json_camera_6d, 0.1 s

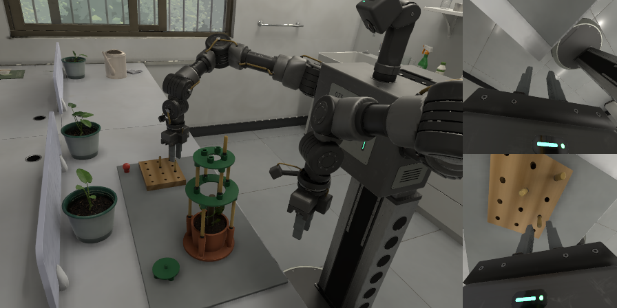R -218 11 1305, -8 87 49, 52 -38 76, 26. L 164 176 784, -8 87 49, 60 -35 72, 30. Base. Camera 773, 8 -87 -49
{"right": {"position": [-0.218, 0.011, 1.305], "rotation": [-0.848, -0.322, 0.421, 0.523, -0.381, 0.763], "gripper": 0.026}, "left": {"position": [0.164, 0.176, 0.784], "rotation": [-0.796, -0.355, 0.490, 0.600, -0.354, 0.718], "gripper": 0.030}, "base": [0.000, 0.000, 0.000]}

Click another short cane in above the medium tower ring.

{"right": {"position": [-0.220, 0.032, 1.317], "rotation": [-0.848, -0.322, 0.421, 0.523, -0.381, 0.763], "gripper": 0.026}, "left": {"position": [0.164, 0.176, 0.784], "rotation": [-0.796, -0.355, 0.490, 0.600, -0.354, 0.718], "gripper": 0.030}, "base": [0.000, 0.000, 0.000]}
